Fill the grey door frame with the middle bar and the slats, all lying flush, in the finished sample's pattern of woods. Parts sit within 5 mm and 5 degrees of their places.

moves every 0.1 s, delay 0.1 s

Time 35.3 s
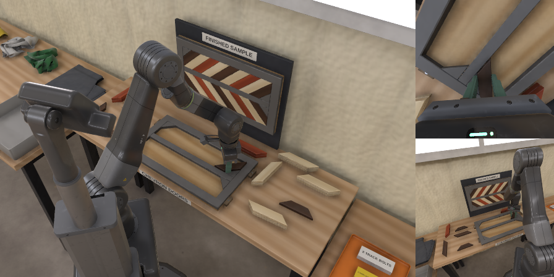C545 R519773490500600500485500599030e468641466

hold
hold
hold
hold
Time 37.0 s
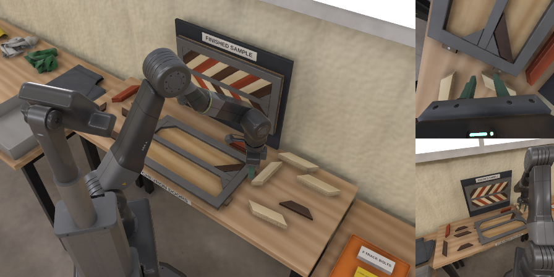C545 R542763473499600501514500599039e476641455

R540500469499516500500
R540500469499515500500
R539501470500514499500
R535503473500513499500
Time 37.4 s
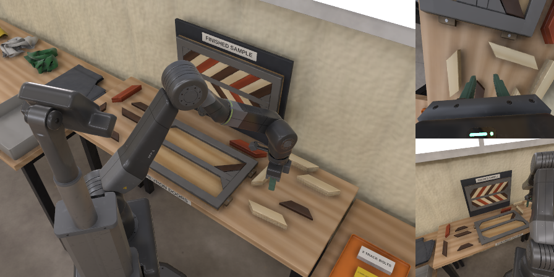C545 R561763460499600500536500593039e488648450

R530506477500512500500
R522509484500509499500
R514512489499506499500
R507511494
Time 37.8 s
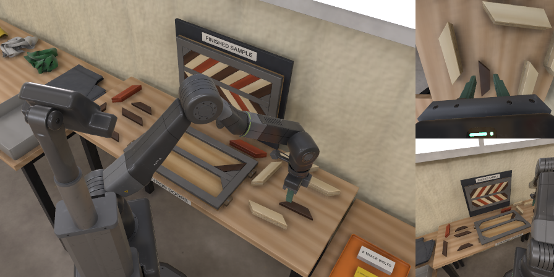C545 R574765450500600501552500585039e497655445

R502509498
R499505501
R498503501
hold
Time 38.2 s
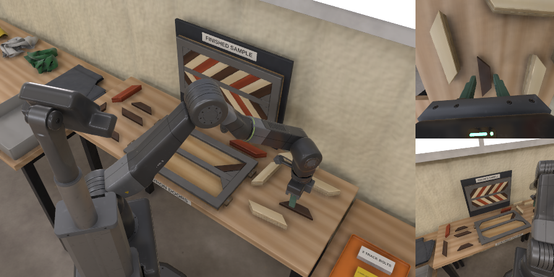C545 R576769448500600500554500584039e500658445

R499500500
hold
hold
R499504501
R498508501
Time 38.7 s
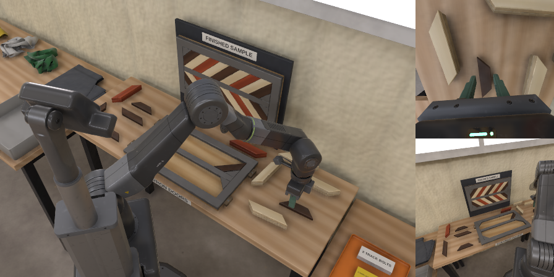C545 R576770448500600500554500584039e500658445

R498512501
R498514501
R498512501
R499508500
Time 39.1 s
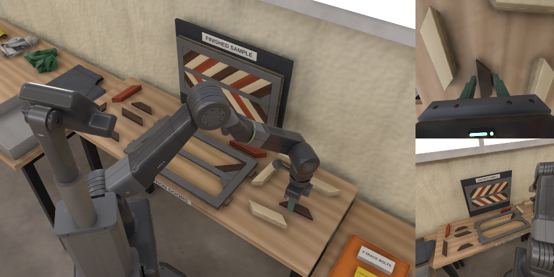C545 R576776449500600500554500584039e502660446

R499504500
hold
hold
R499499500500500500481
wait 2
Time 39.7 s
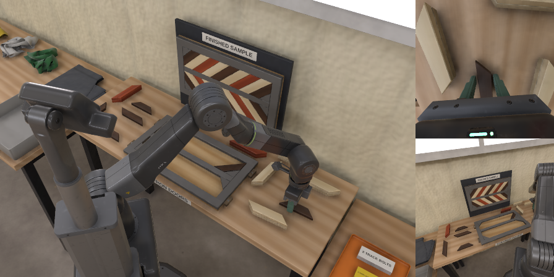C545 R576778448500600500554500584039e503661446

hold
hold
hold
R499498500
R499493500
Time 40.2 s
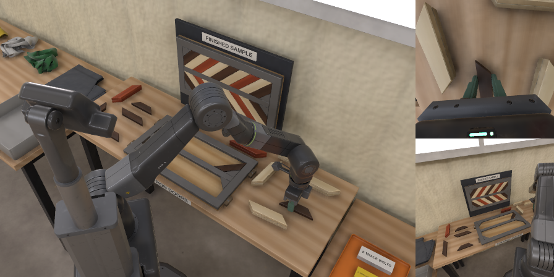C545 R576778448500600500554500584030e503661446

R498487501
R494478503500502500500
R487470505500504500500
R473470511500509500500
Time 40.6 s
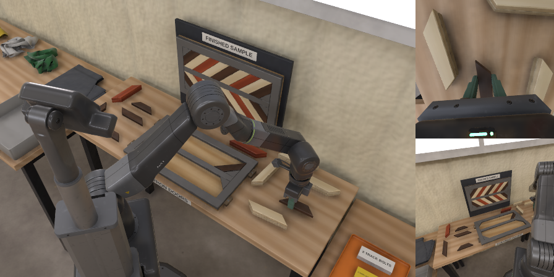C545 R575772449500600500555500584030e500658446

R459477518500515500500
R451487522500518500500
R448495522500519500500
R447499522500519500500
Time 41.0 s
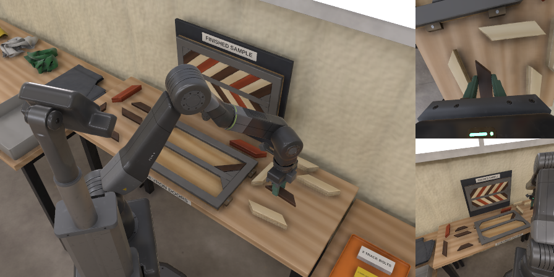C545 R559763455500600500570500571030e487646448

R447500522500519500500
R448500522500519501500
R448499522501519501500
R449500522501519500500
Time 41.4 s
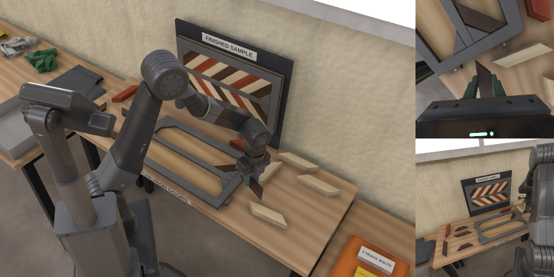C545 R537763465500600500588500548030e473638451

R450501521500518500500
R456504519500516501500
R464508515500513501500
R476512510500509500500
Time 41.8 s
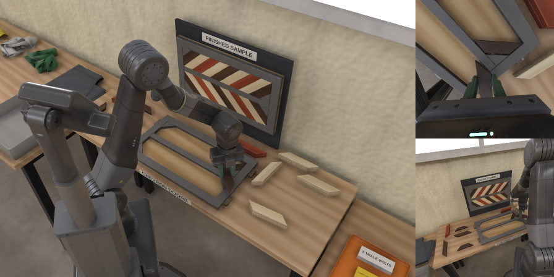C545 R516763474501600500597500523030e460633454

R486513506500505500500
R494511502
R497507500
R499503499
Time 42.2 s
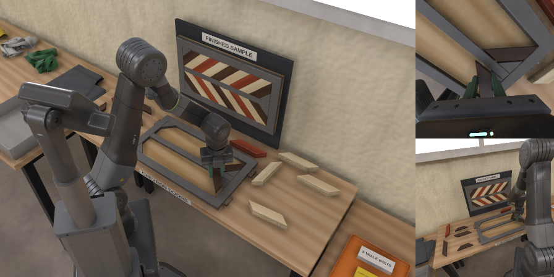C545 R509769477500600499599500514030e460634457

R500502500
R500501500
hold
hold
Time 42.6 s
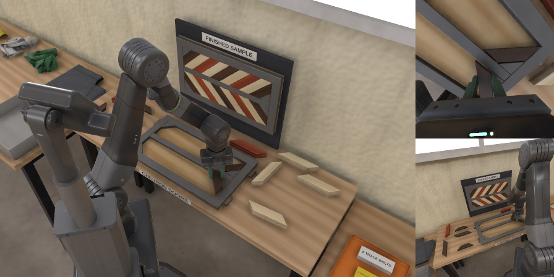C545 R509770477500600500599500515030e461634458

R499500499
R500503498
R500505498
R499505499
R499504499
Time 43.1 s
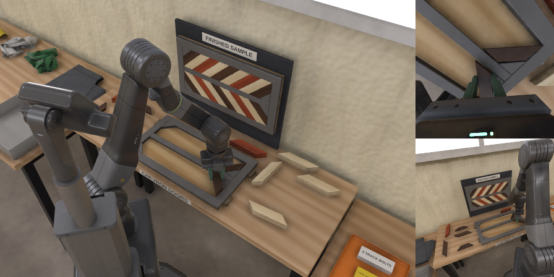C545 R509772476500600500599500515030e462635459

R500503499
R500503499
R500503499501501500500
R499502499501500500510
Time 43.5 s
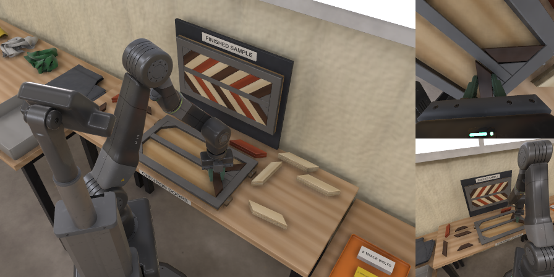C545 R509773476500600499599500515030e463636459

R499501499501500500509
R499501499
hold
R499500500500500500500
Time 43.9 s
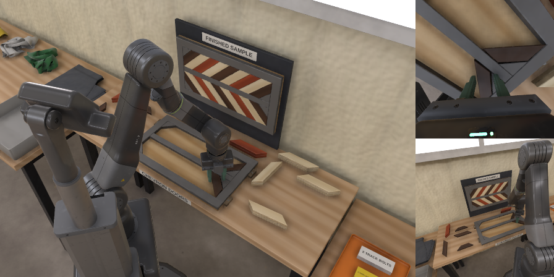C545 R509774476500600500599500514039e463636459

hold
hold
hold
R499495499
R500489499
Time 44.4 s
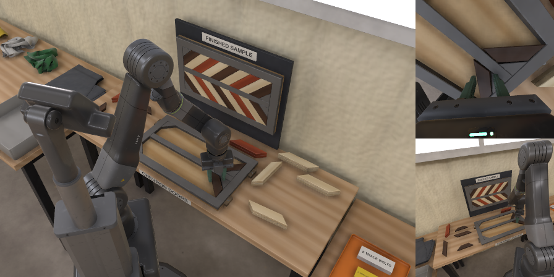C545 R509774476500600500599500514039e463636459

R503481496500497500500
R508475492500494500500
R516478485500489500500
R523486479500485500500
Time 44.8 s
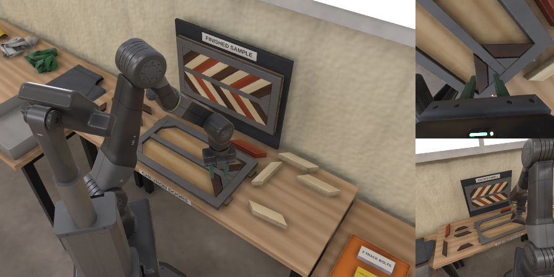C545 R512765473500600500598500521039e460633455

R526493476500483500500
R526497475500482500500
R526499474500481500500
R526500475500481499500
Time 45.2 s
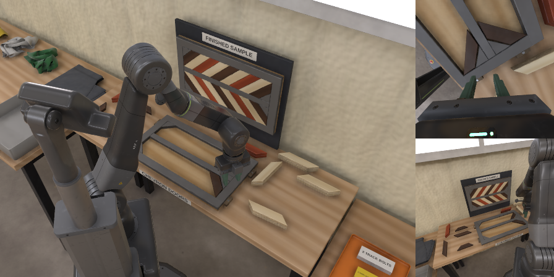C545 R525762462499600501587500549039e466634448

R526500475500482499500
R526500475499482500500
R526500475499482500500
R526500476500482499500
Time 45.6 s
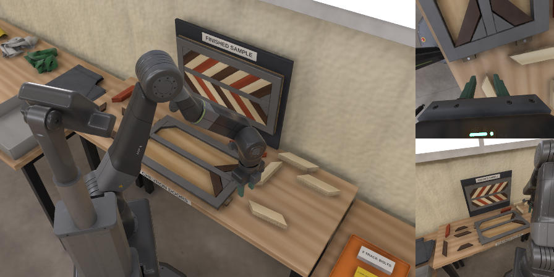C545 R536763452499600500573500568039e472636445

R523502478500484499500
R520504481500486499500
R516509486500488500500
R511513489500492500500
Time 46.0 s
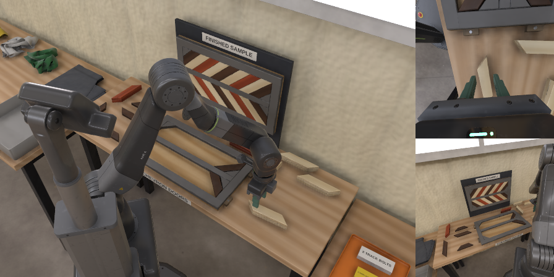C545 R546764443500600501555499583039e479639442

R506513494499496500500
R501510498
R499506501500499499500
R499503501
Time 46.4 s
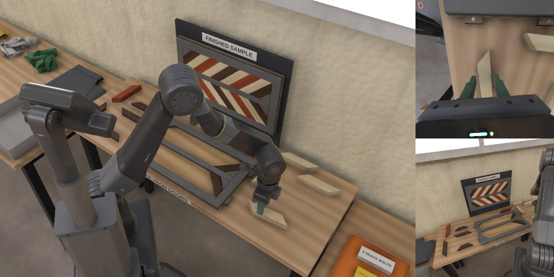C545 R548769441499600500550500586039e484643441

hold
hold
hold
R499504500
R499508500
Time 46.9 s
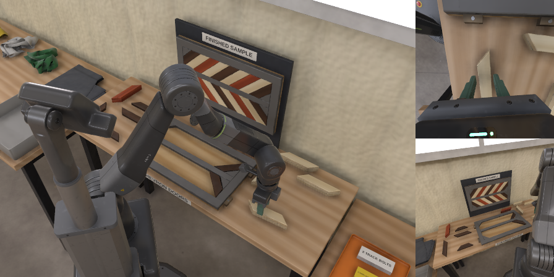C545 R548770441500600500550500587039e485643441

R499509500
R498507501
R498504501
hold
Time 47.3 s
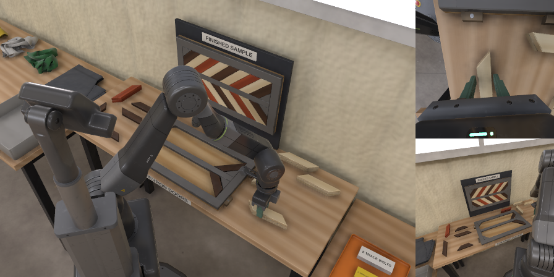C545 R548774441500600500550500587039e487645442

hold
R499499500500500500481
hold
hold
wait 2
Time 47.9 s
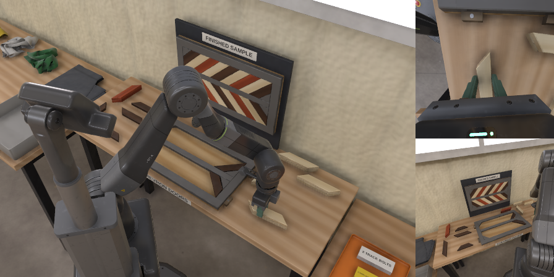C545 R548774441500600500550500587030e487645442

hold
R499499500
R499495500
R499489501
R496481506500498500500
R491475513500496500500
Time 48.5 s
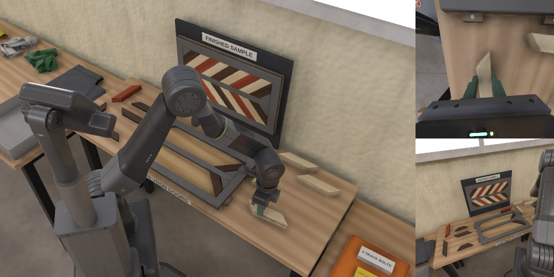C545 R548772441500600500550500587030e486644442

R483478525500492500500
R477485537500488500500
R474492544500485500500
R472496545500485500500
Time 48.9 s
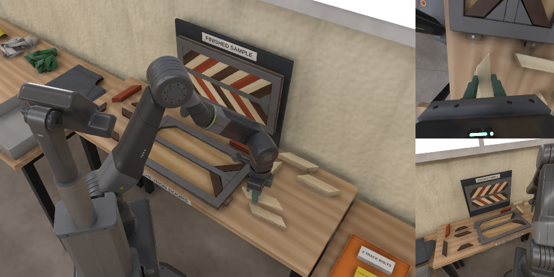C545 R542763451500600500540500592030e477639445

R471499545500485500500
R472499545500485500500
R472500545501485500500
R472500545501485500500
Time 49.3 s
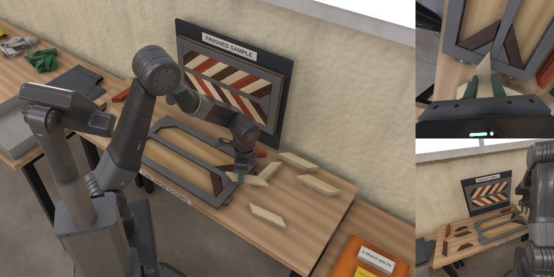C545 R530762471500600499518501598030e468636453

R472501543500486501500
R474502540500486501500
R479506534501488500500
R483509526501491500500
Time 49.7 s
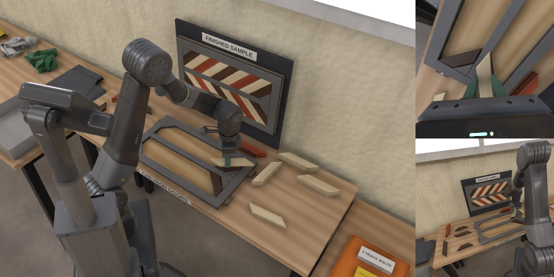C545 R518763489500600499495501600030e462636461

R489512516501495500500
R494512509500497500500
R497509503500499500500
R499506500
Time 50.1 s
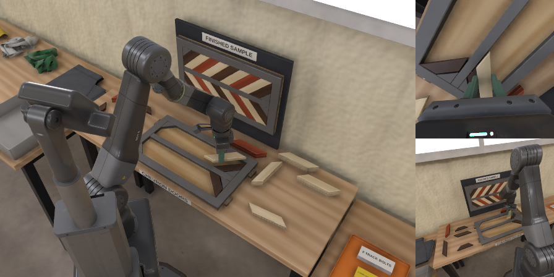C545 R513768498500600500486500599030e462638467

R499503499
hold
R499500500
hold
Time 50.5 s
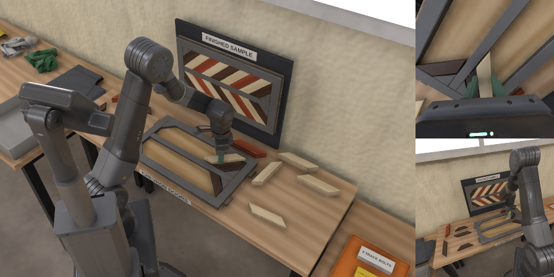C545 R512770498500600500486500599030e462639468

hold
R500499499
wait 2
R499501500
R500503499
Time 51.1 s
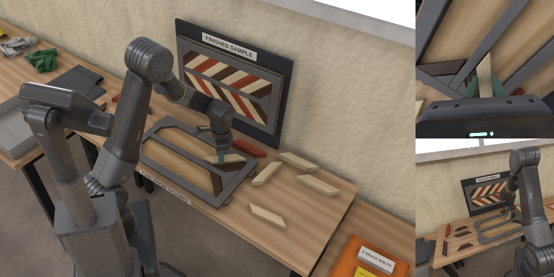C545 R513770498500600500486500599030e462639468

R500504499
R500504498500499500500
R500504498
R501503498
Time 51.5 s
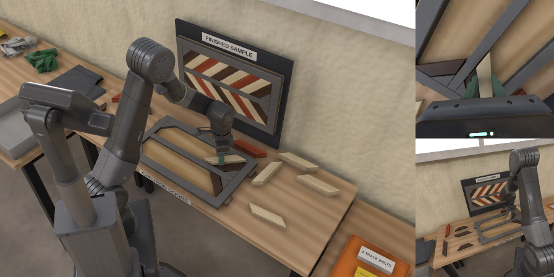C545 R513772498500600500485500599030e464640469

R503502497
R503502498
R501502499500500500510
R500501500500500500509
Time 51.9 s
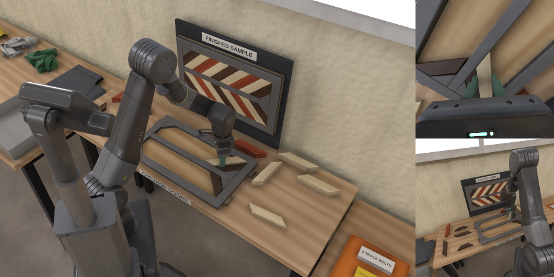C545 R514774497500600500486500599030e465641470

hold
hold
hold
hold
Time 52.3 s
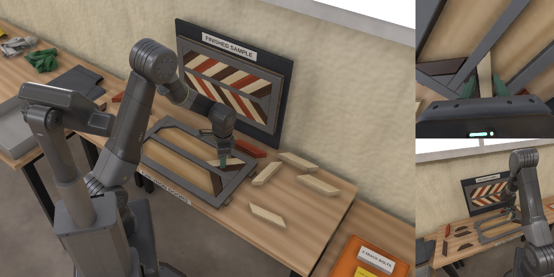C545 R514774497500600500485500599040e465641470

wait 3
R499495499
R500489499
R506480498501502500500
R514475495501504500500
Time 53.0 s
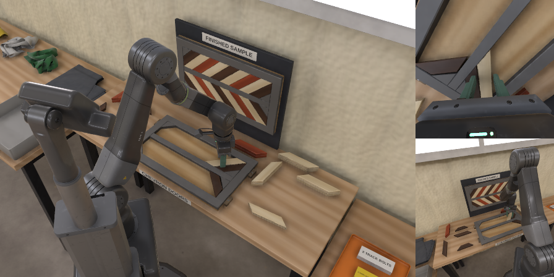C545 R515771497500600500486500599039e464639467

R528478490500508500500
R542484487500511500500
R550492485500513500500
R551497484500514499500
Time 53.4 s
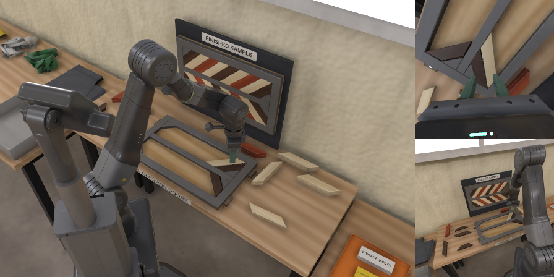C545 R526763493499600501497499600039e467639464

R550499484499514499500
R551499484499514500500
R551500485500514500500
R551500485500514499500
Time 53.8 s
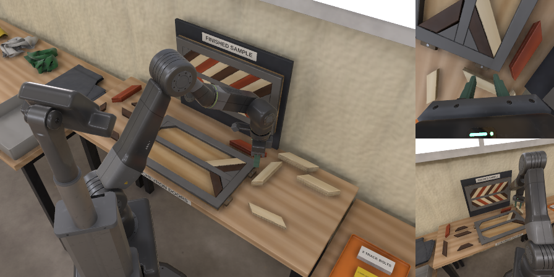C545 R549762487499600500518500598039e480647462

R551499484500514499500
R551499484500514499500
R551500484500514499500
R550501485500514500500
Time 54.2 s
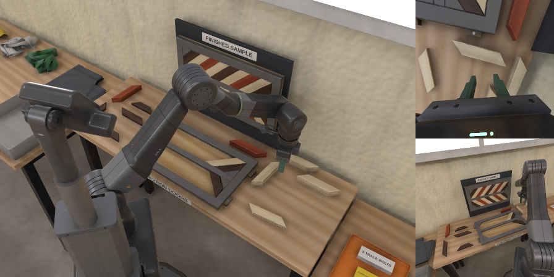C545 R572762480500600500538500592039e494657460

R546502486500513500500
R540505488500511499500
R530509491500508499500
R521512494500506499500
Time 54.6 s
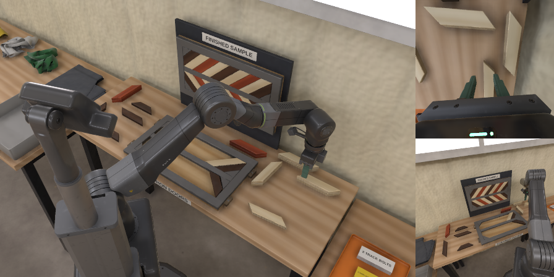C545 R593763475500600500555500583039e507672458

R511512497
R504510498
R500506500
R499503500500500500500
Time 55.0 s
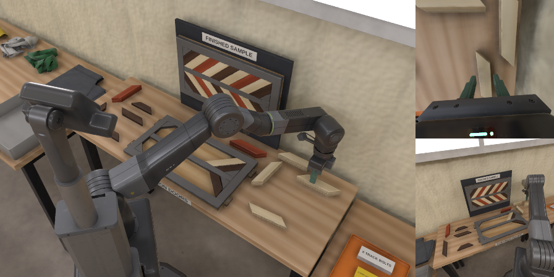C545 R599769473500600500560500580039e512680458

hold
R499500500
hold
hold
R498504501
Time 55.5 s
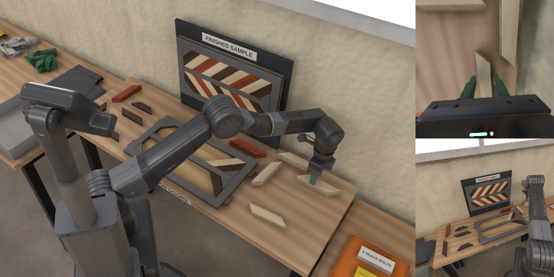C545 R599770473500600500560500580039e512680458

R497508501
R498509500
R498506500
R498503500
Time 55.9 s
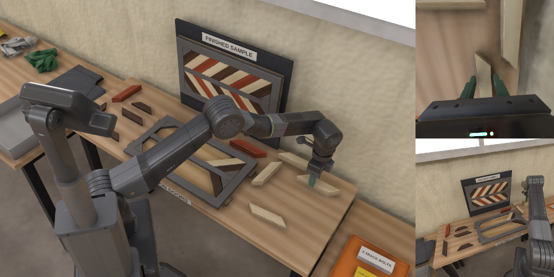C545 R599773473500600500560500580039e512681459

hold
hold
R499499500500500500481
hold
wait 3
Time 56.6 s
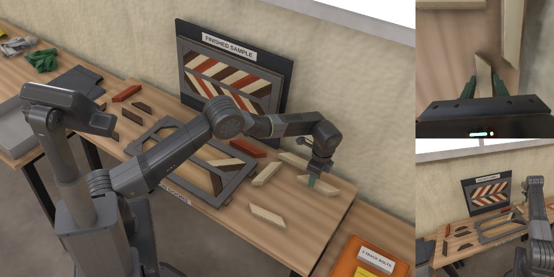C545 R598773473500600500560500580031e513682459

hold
R499497500
R499492500
R495484500500501500500
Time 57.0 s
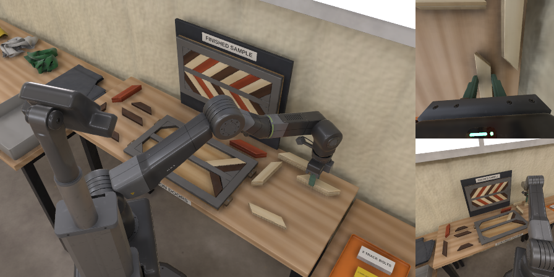C545 R598772473500600500560500580030e512681459

R487475501500503500500
R473475502500506500500
R457481503500510500500
R447489504500512500500
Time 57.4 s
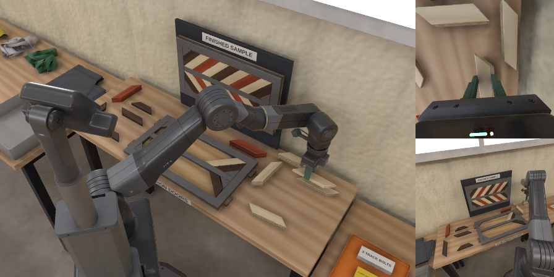C545 R590764473500600500565500576030e507672458

R443495505500512500500
R443499504500512500500
R443499504500513501500
R443499504500513501500
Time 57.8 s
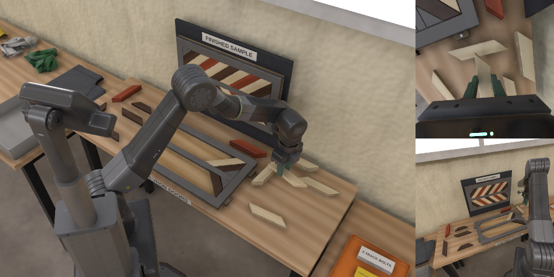C545 R563762475501600500580499560030e488651457

R443499505499513500500
R443499505499513500500
R443499504500512501500
R444500504500512501500
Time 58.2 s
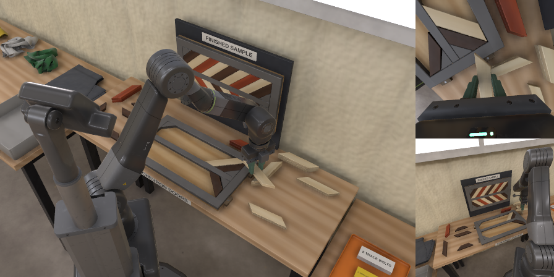C545 R541762477501600500589500546030e477642457

R444500504500513500500
R444500504500513500500
R445500504500512501500
R450502504500511501500
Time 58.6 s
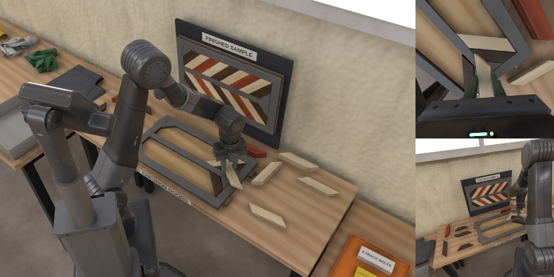C545 R517762478501600500596499528030e462634456

R457506503500510500500
R468510502501507500500
R480513501501504501500
R490512501500502501500
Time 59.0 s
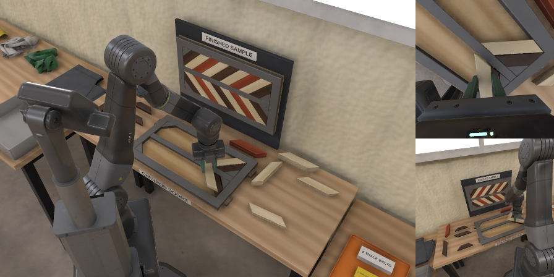C545 R501766479501600500599499516030e453631456

R496509500
R498505500
R499503500
hold
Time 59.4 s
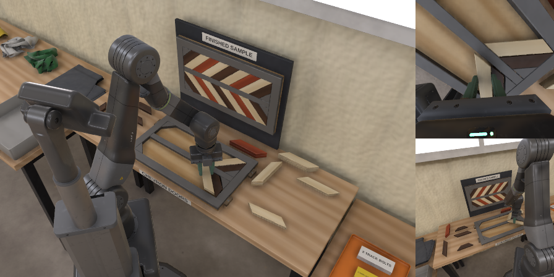C545 R499770480500600500599500514030e455632459

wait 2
R500500499
R500503500
R500505500
R500505500
